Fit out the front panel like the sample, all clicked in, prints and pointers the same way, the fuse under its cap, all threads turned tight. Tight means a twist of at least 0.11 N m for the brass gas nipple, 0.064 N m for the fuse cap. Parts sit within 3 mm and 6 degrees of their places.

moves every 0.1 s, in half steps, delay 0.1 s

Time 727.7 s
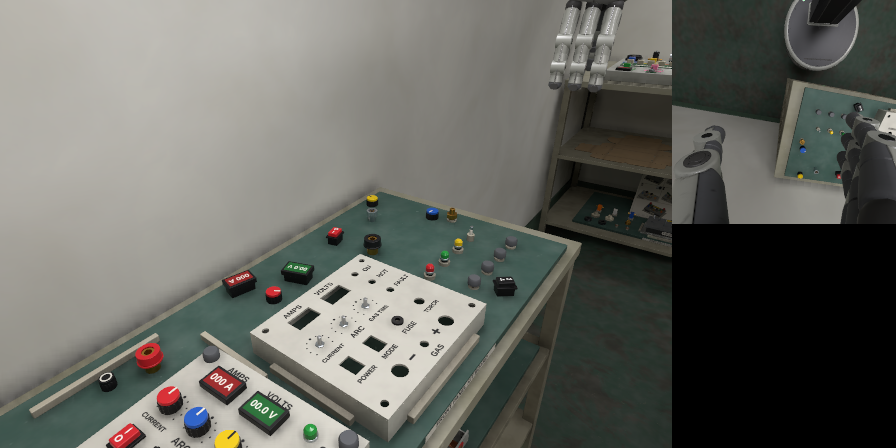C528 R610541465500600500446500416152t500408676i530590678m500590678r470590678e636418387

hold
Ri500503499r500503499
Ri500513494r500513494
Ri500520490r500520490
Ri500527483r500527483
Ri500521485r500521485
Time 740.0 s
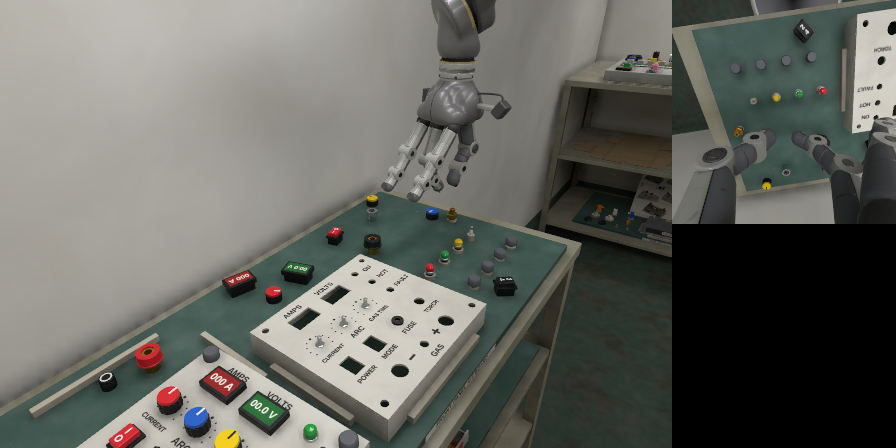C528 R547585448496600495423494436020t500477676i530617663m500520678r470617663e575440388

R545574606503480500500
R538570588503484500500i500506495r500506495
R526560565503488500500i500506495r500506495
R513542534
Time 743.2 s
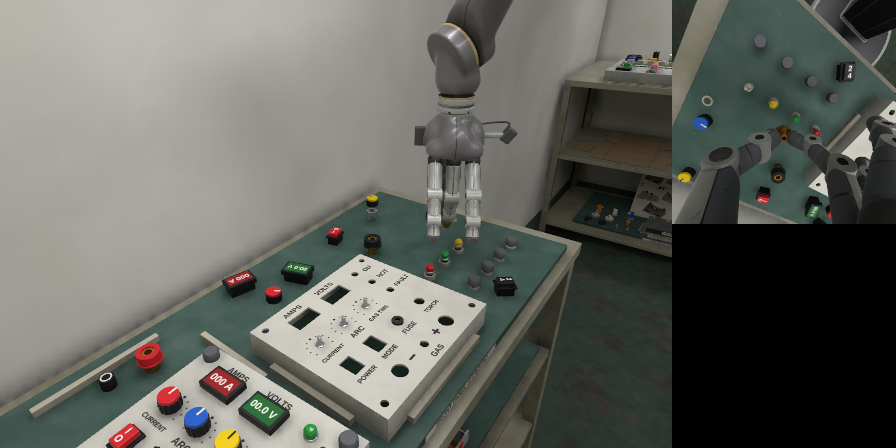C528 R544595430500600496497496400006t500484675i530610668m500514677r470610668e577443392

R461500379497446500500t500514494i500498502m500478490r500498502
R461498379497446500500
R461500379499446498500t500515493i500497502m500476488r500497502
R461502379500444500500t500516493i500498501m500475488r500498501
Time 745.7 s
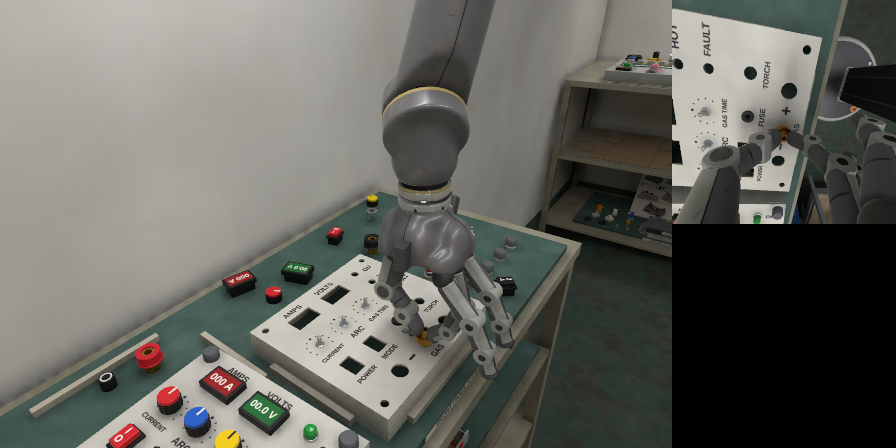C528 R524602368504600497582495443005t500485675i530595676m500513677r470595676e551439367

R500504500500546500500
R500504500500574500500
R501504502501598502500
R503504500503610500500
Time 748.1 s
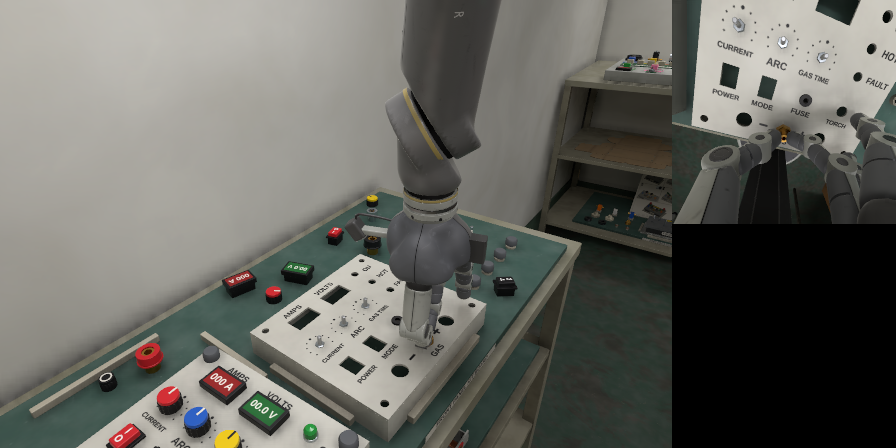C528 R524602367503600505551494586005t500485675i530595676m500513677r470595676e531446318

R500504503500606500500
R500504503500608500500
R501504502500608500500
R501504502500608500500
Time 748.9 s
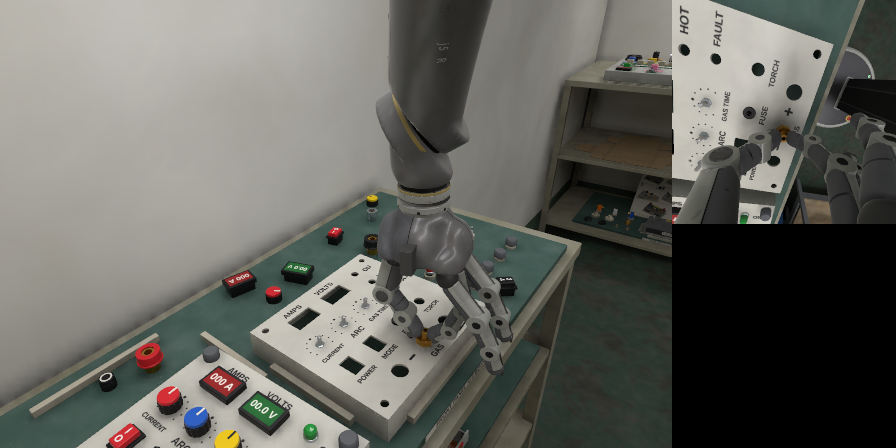C528 R524603367505600497585494448005t500485675i530595676m500513677r470595676e524461302

R501504502501524502500
hold
hold
Rt500518492m500475488
Rt500504499m500493498
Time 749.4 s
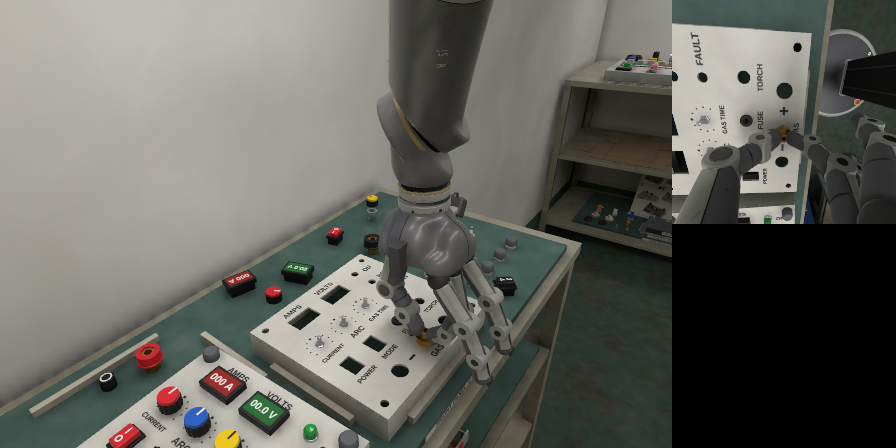C528 R524602367504600497576495435006t500484675i530595676m500513677r470595676e523463300

Rt500499500m500501500
Rt500498500m500502500
Rt500497500m500503500
Rt500497500
Rt500497500m500502500
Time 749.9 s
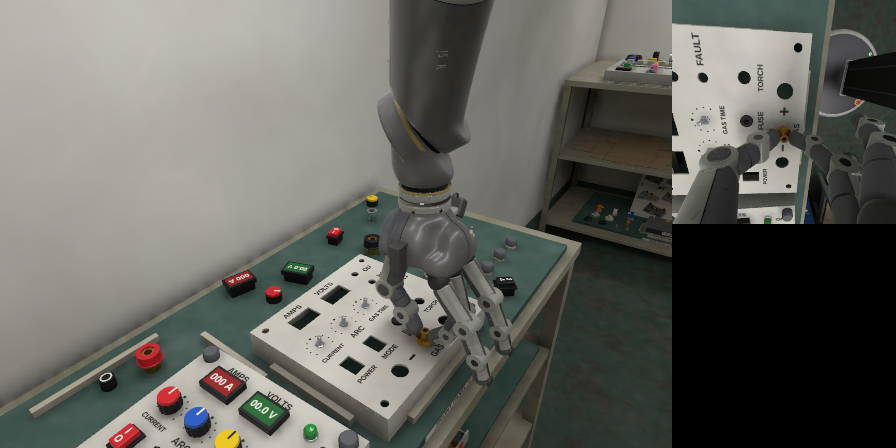C528 R524603368504600497576495435011t500482675i530595676m500516677r470595676e523463300

Rt500497500
R500500500500496500500
R499496498500478500500
R497494500498452501500
R499496498499422498500i500514493m500501500r500514493
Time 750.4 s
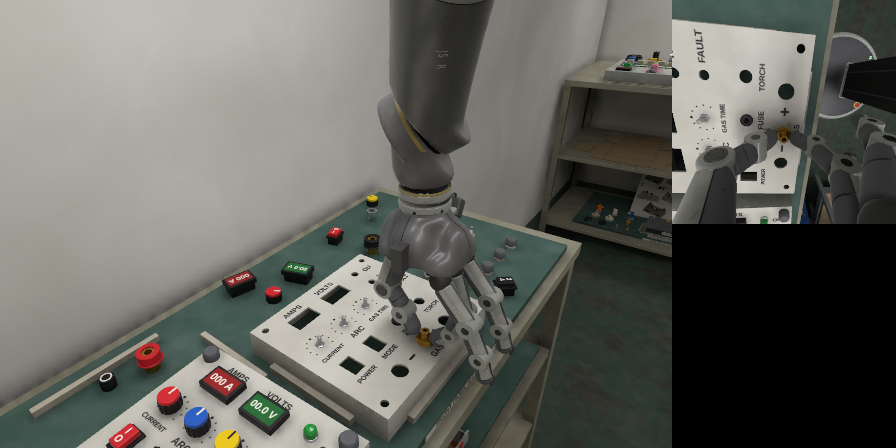C528 R524602367504600498583495445016t500479675i530595676m500518677r470595676e524461302

R500500500500400500500t500499501i500517491m500502501r500517491
R499500498500390500500i500517490r500517490
R502498499500388500500i500516489r500516489e515468527
R502500499500390500500t500499500i500513490m500501500r500513490
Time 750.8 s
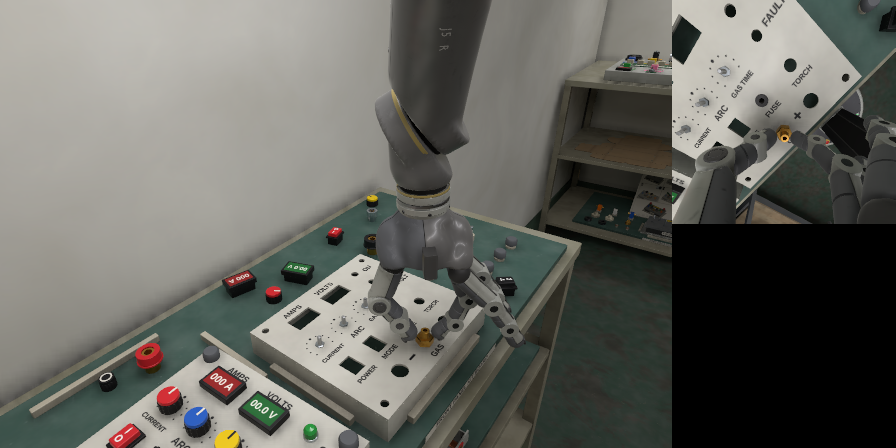C528 R524602367505600501600495507018t500478676i530611668m500519678r470611668e526456306

R502500499500394500500m500501500
R502500499500398500500i500503497r500503497
R502500499500398500500i500505496r500505496
R502500499499400498500
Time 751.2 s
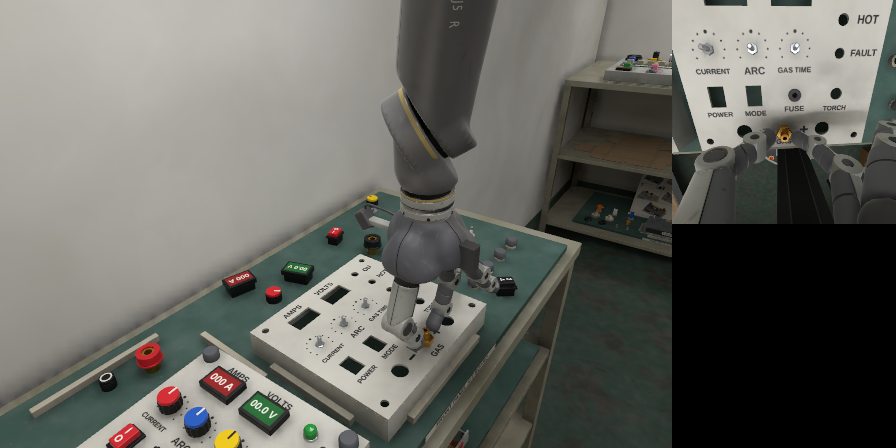C528 R524602367503600504563495578020t500477676i530620661m500520678r470620661e530448315

R503500500499400498500i500503497r500503497
R501500502498400501500i500501499
R501500502498398501500
R501498502500396500500
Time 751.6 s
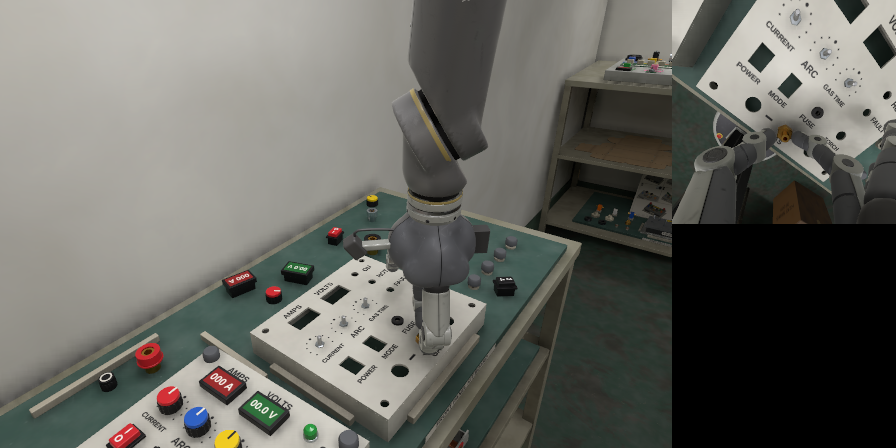C528 R524602367499600505480495598020t500477676i530625657m500520678r470624657e537440334

R502500499500394500500
R502500499499390498500
R503500503497390500500
R500500503498390501500
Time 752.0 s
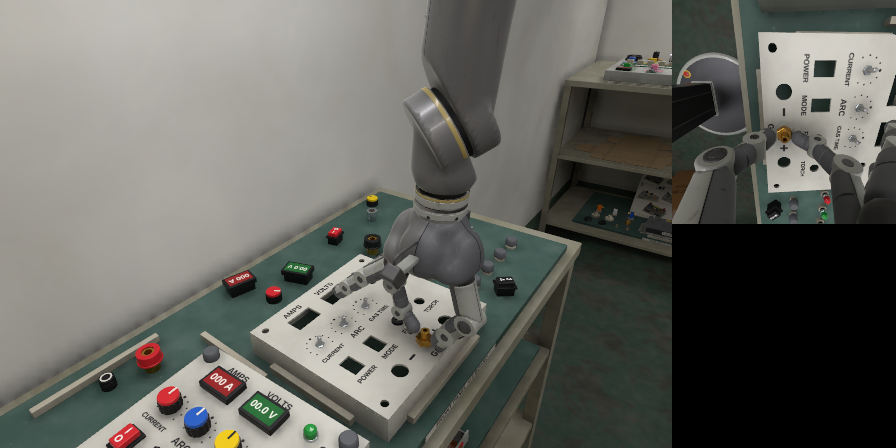C528 R524602367496600504420495560020t500477676i530625657m500520678r470624657e542438346

R500500503498390501500
R498500501500390500500
R500500500500390500500
R500500500500390500500e510502521
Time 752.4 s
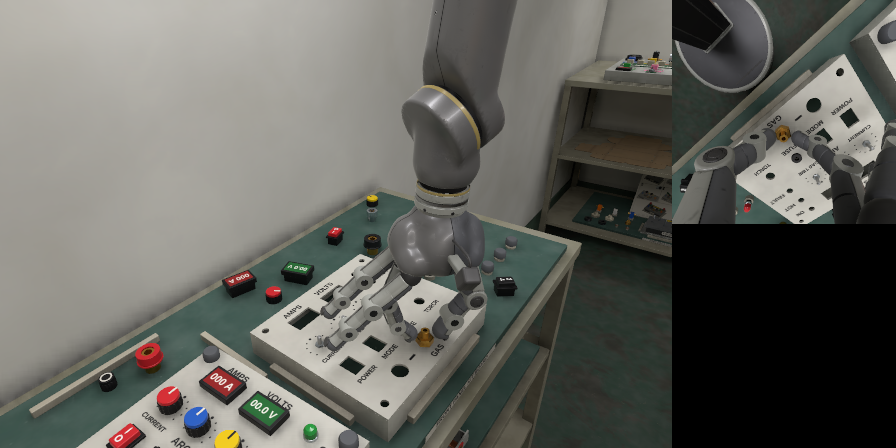C528 R524602367495600499405495468020t500477676i530625657m500520678r470624657e547437358

R501500504500390500500
R500500503500390500500
R498500501499390498500
R499500498500390500500
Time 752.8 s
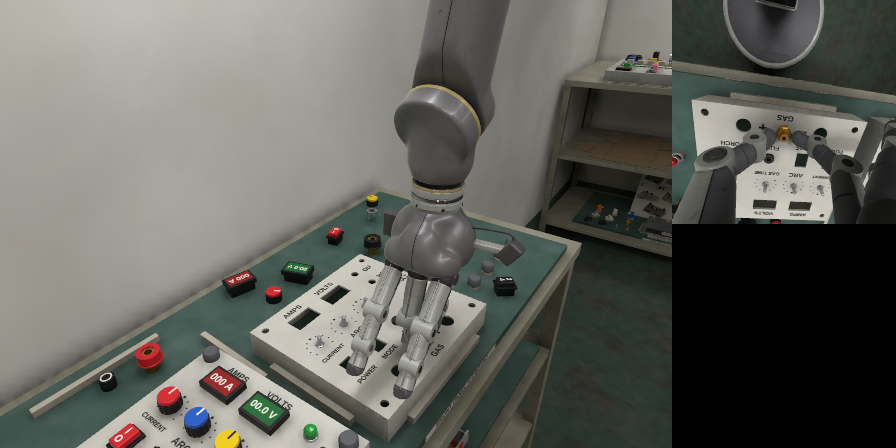C528 R524602368498600495462495408020t500477676i530625657m500520678r470624657e549438363

R499500498500390500500
R499500498500390500500e502504512
R498500501500392500500
R500500500500406500500
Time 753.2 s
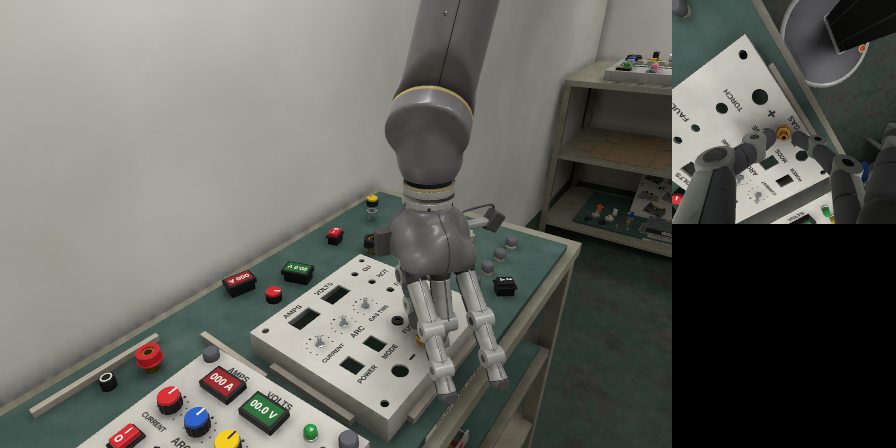C528 R524602367502600495545495411020t500477676i530625657m500520678r470624657e550439366

R500500500500432500500
R499500498500460500500t500505500m500495500
R499500498500484500500
Rt500505500
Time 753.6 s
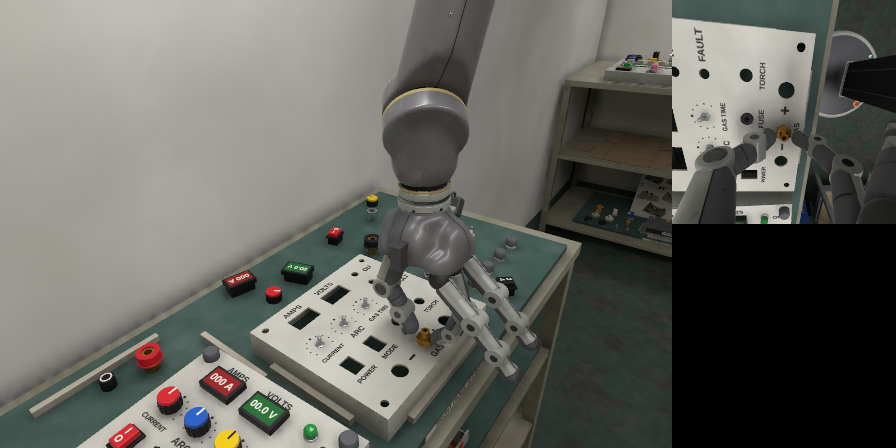C528 R524602367504600497579495439018t500478676i530625657m500520678r470624657e551439368

Rt500505500m500495500
Rt500505500m500495500
Rt500504498i500499501m500493497r500499501
R500500500500512500500t500504498i500496503r500497503
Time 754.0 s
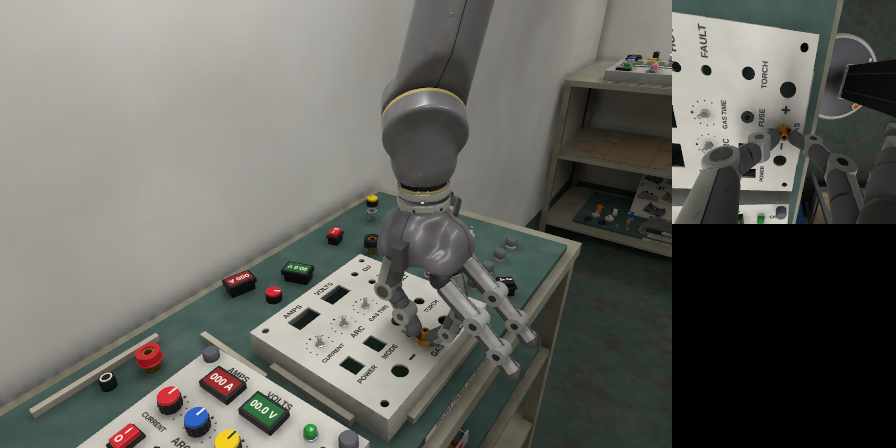C528 R524602367504600497580495440009t500483676i530625657m500515679r470624657e551439368

R501502502500530500500t500506498m500491497r500496504
R501500502500558500500t500507498i500495504m500490497r500496504
R501500502500588500500i500496503m500489497r500498502
R501502502500606500500t500508497i500496504m500488495r500499501e490496479
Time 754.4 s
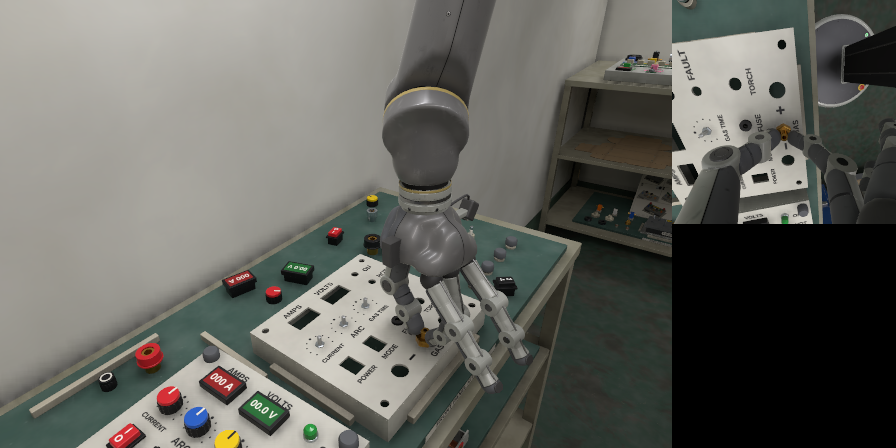C528 R524602367503600496556495417007t500484676i530620661m500514678r470620661e551439367

R503502500500610500500
R503502500500612500500t500510496i500496503m500486494r500499501
R503500500500612500500i500501499m500485494r500498501
R504500499500612500500t500511496i500501499m500484494
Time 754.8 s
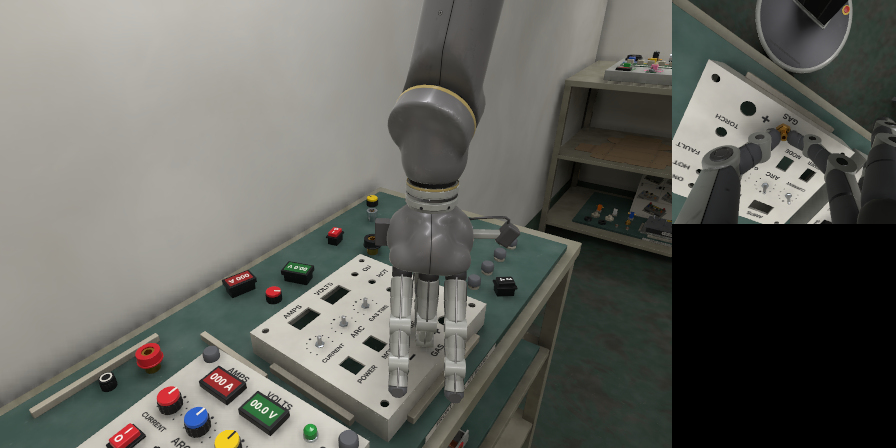C528 R524602368498600495474495404007t500484676i530615665m500514678r470620661e549438363

R503502497499610498500t500512495i500498501m500483493r500499501
R502502496499610498500m500482492r500495504
R502502496500612500500t500513495i500496503m500481492r500495504
R502502496502612499500t500514494i500497502m500480491r500498501
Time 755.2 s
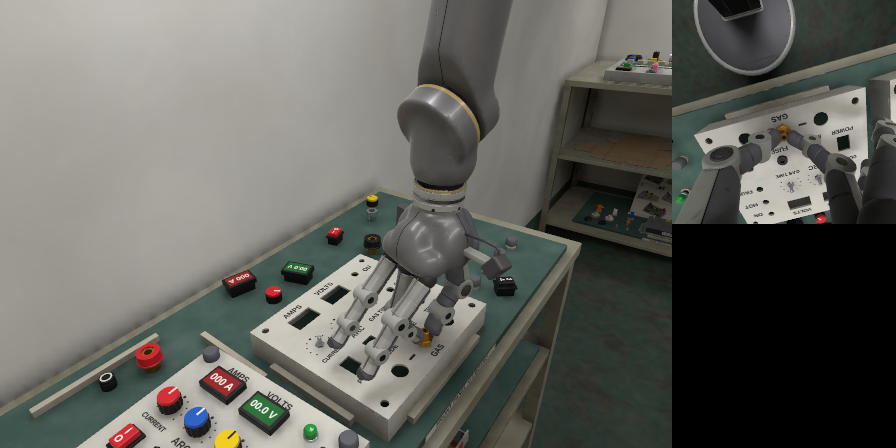C528 R524603368495600498410494457006t500484676i530614665m500513678r470616665e548437359

R500500494499610498500t500515494i500497502m500479491r500499500
R500502494500610500500i500497502m500478490r500498501
R500502494500610500500t500516493m500477489r500496503e472504445
R499502493500612500500
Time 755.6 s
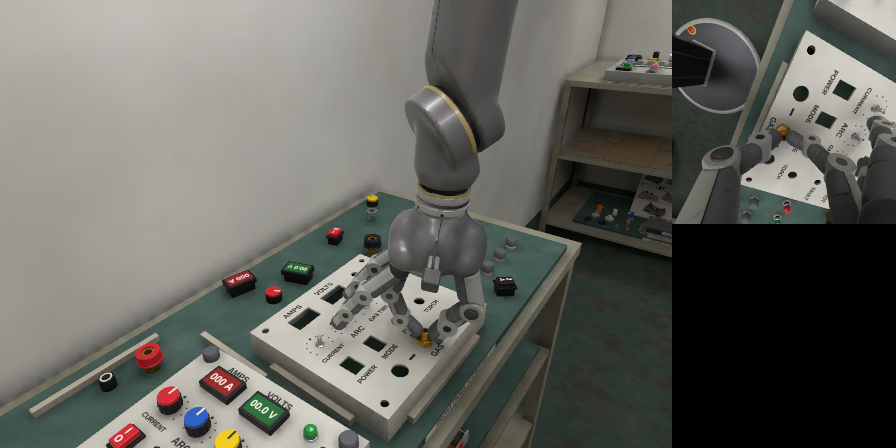C528 R524603368495600502409494540006t500484676i530611668m500513678r470613666e545437353

R498502494499614498500t500517492i500498501m500475488r500496502
R496502495499608498500t500518492i500498501m500474487
R496502495500604500500i500498501m500473486r500498501
R496502495500602500500t500519491i500498501m500472486r500499501
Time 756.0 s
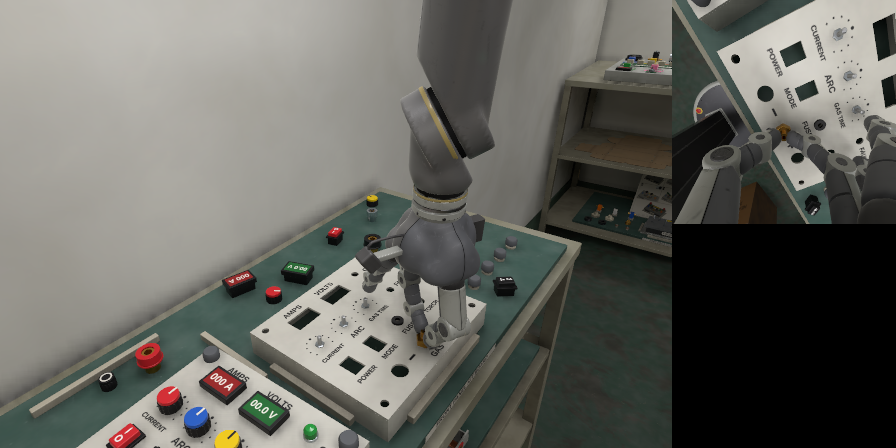C528 R524603367499600505480495598005t500484676i530608669m500513678r470608669e536441332

R496502498500602500500
R496502498499600498500t500521490i500498501m500470484r500498502
R494502500499600498500
R494502500500602500500t500522489i500498501m500468483r500497501
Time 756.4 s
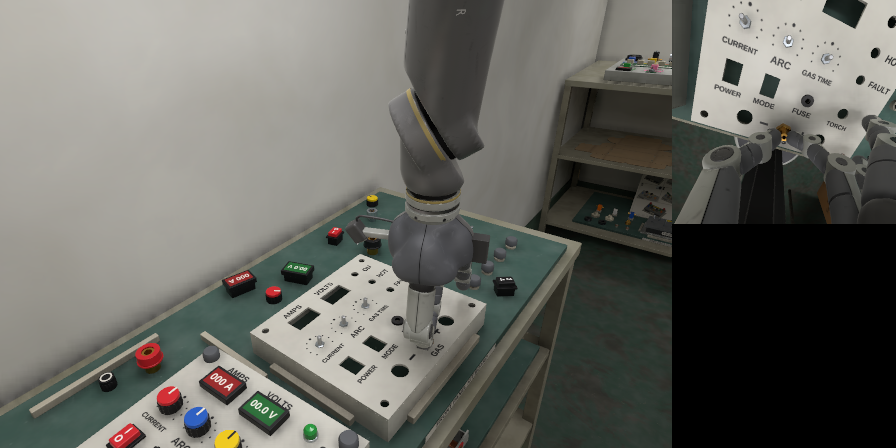C528 R524603367502600504547495588005t500485676i530606670m500513678r470607670e531446320

R496502501500602500500i500498501m500467482r500499500
R497502503500604500500t500523488i500498502m500466481r500499500
R497502503500606500500t500524488i500498502m500465481r500498501e481540459
R498502504500608500500i500498501m500464480
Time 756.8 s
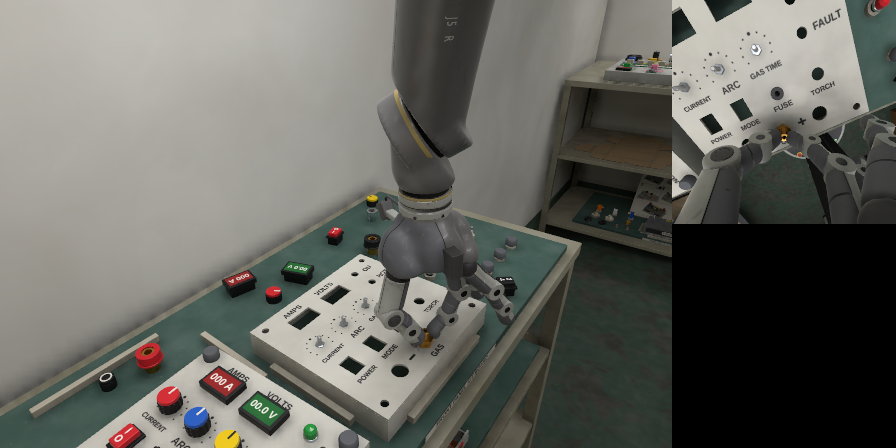C528 R524603367505600501596495528005t500485676i530605671m500513677r470605671e527453309

R498502504500608500500t500525487i500497501m500463479r500497502
R500502506500606500500
R501502504501590502500t500526486i500498501m500462477r500498501
R501502504501564502500t500527486m500461477r500498501
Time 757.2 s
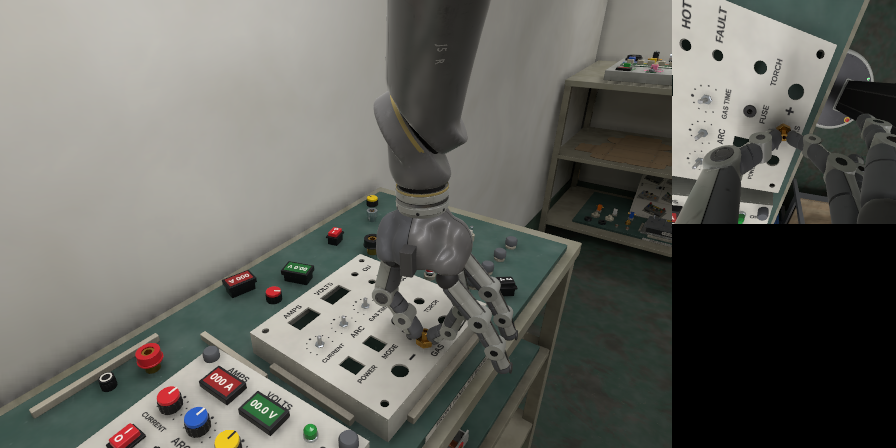C528 R524603367505600497586494449005t500485676i530601673m500513677r470602673e524461302

R501502504500534500500t500527485i500498501m500460475r500498501
R503502503500512500500
Rt500529485i500498501m500458474r500498501
Rt500529484i500498501m500457473r500497501
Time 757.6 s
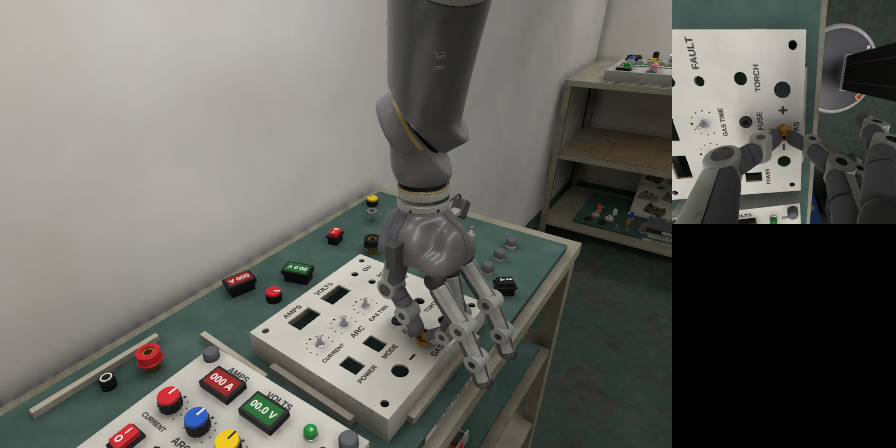C528 R524603367504600496571494430005t500485675i530600674m500513677r470600674e523464300

Rt500527486i500498501m500460476
Rt500513494i500499500m500480491r500501500
Rt500499500i500501499m500500501
Rt500498500m500502500r500502499
Rt500497500m500503500
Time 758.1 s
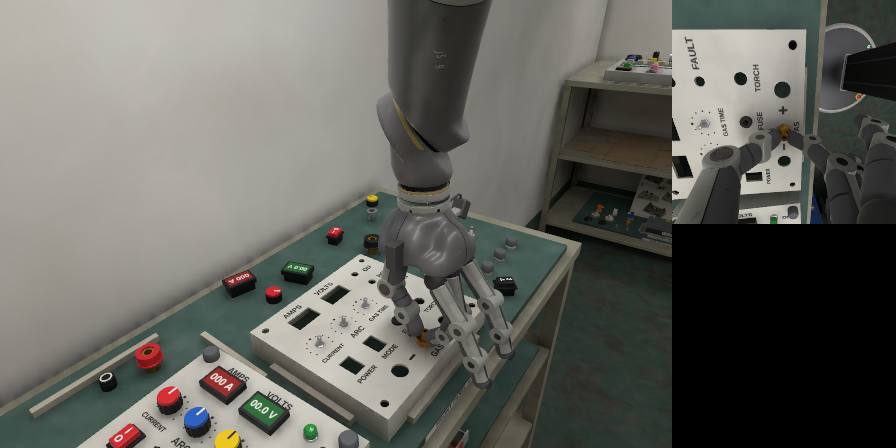C528 R524603367504600496571494430007t500484676i530598674m500514678r470600674e523464301

R501502502t500497500i500501500m500503500
Rt500495500i500509495m500504500r500509495
Ri500513492m500504500r500515491
Ri500515491r500516490
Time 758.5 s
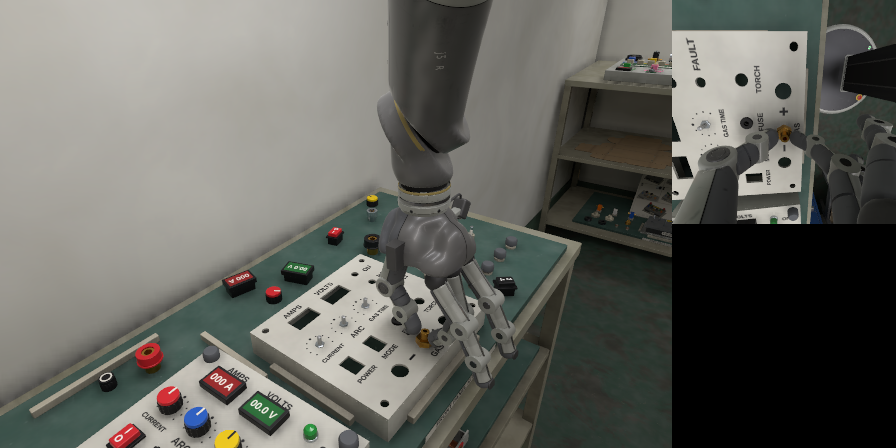C528 R524603368504600496572495431016t500480676i530604671m500519678r470605671e523464301

Ri500512492m500501500r500514490
R500500500500498500500t500499500i500509493r500510492
R500498500500484500500i500509493r500507494
R500498500500466500500i500506496
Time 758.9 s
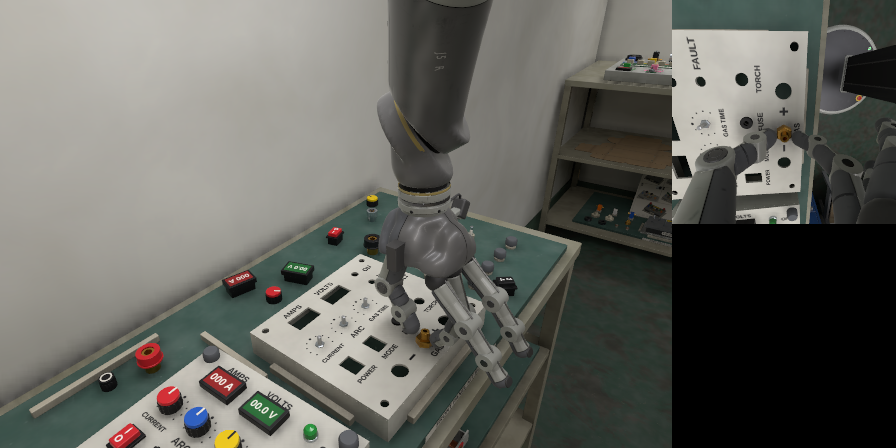C528 R524603368504600496574495432019t500478676i530619661m500521678r470621660e523464301

R502500499500438500500i500504497e505486506
R500500497500408500500
R499500498500392500500r500501499
R500500500500390500500
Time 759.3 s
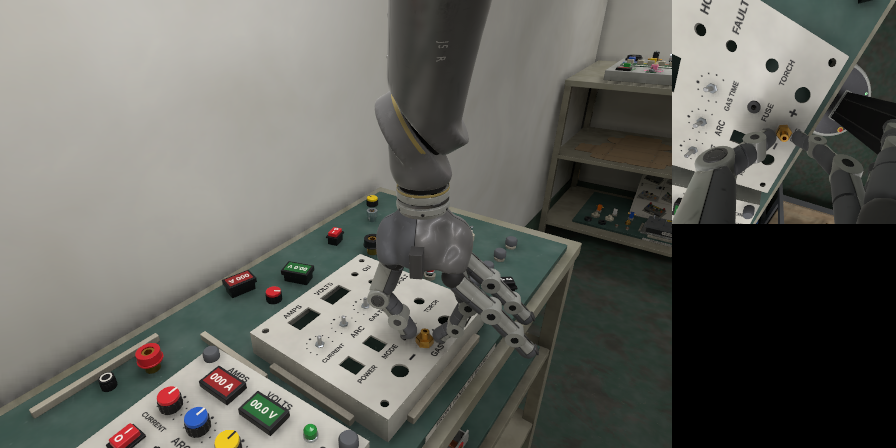C528 R524603367505600500600495492020t500477676i530624657m500521678r470624657e525458304

R502500499500392500500
R502498499500392500500
R502498499500394500500
R502500499500398500500
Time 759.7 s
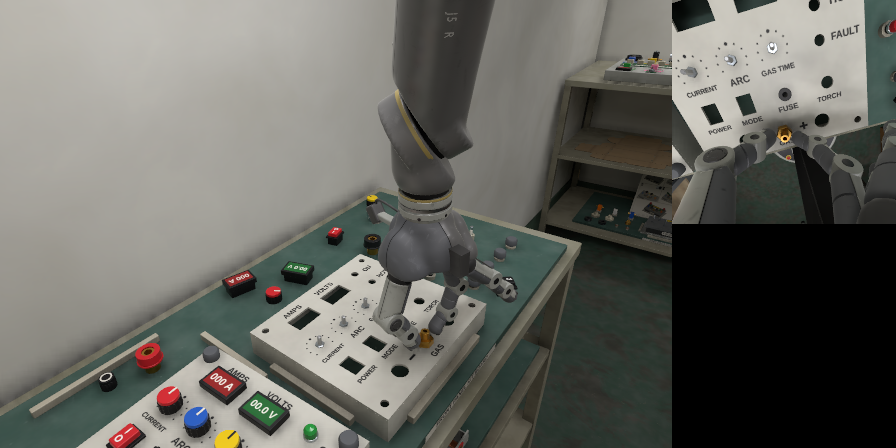C528 R524603367504600504573495568020t500477676i530624657m500521678r470625657e529450313

R503500500500400500500e519470547
R503500500500400500500
R502500499499400498500
R502500499499400498500
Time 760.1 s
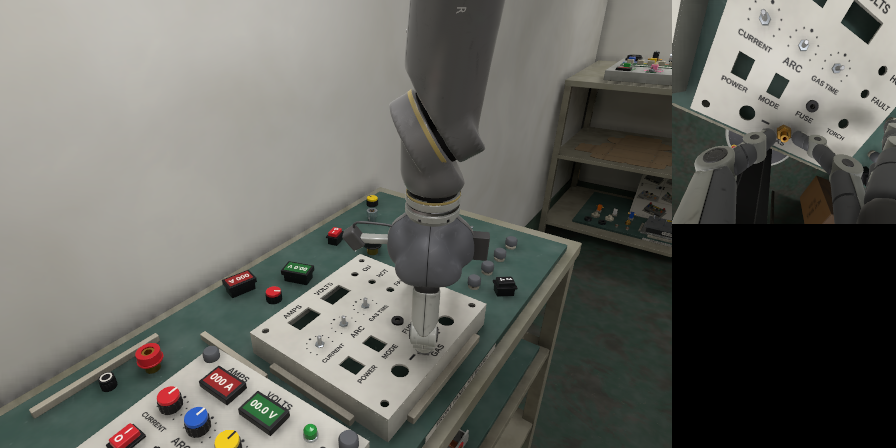C528 R524603367500600505504495600020t500477676i530624657m500521678r470625657e533443325

R502500499500398500500
R501500502498394501500
R503500503497392500500
R501500502500390500500
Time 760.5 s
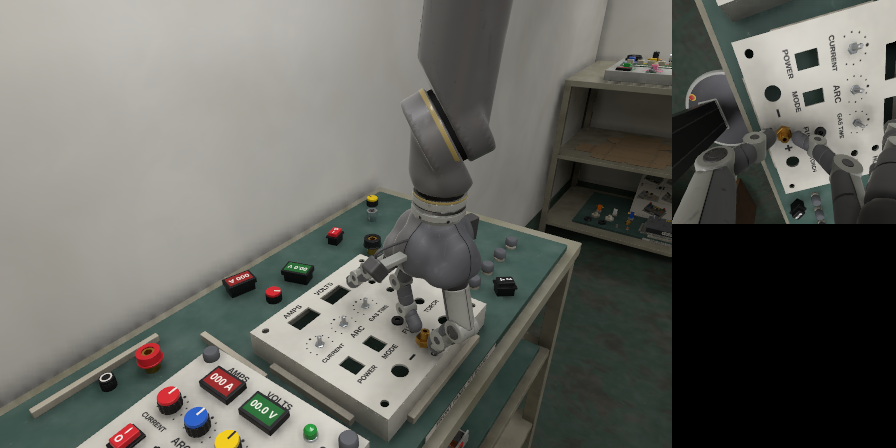C528 R524603367497600504438495578020t500477676i530624657m500521678r470625657e538439339

R500500500500390500500
R501498502498390501500
R500498503497390500500
R500500503499390498500
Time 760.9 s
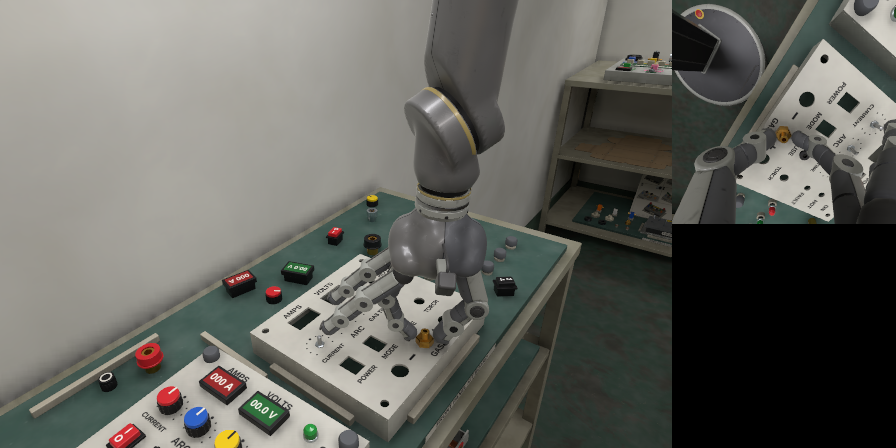C528 R524603367495600500400495504020t500477676i530624657m500521678r470625657e545437353

R500502500500390500500
R501500502500390500500
R500500503500390500500e508502519
R498500501500390500500
